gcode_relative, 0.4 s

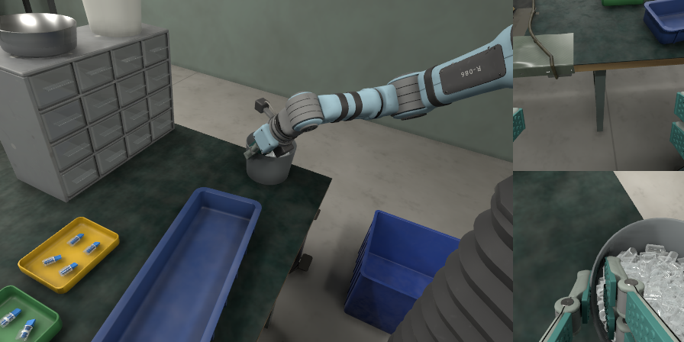R 334 -580 834, 16 -60 -79, -94 -34 6, 10. L 532 236 943, 51 -60 -61, -77 -64 0, 120. Camera 599 45 1291, -33 -73 -60, -94 34 10

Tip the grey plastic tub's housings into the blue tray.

T1 G91 G1 X2.1 Y-1.3 Z66.2 A0.3 B-0.8 C-1.9 S0.2
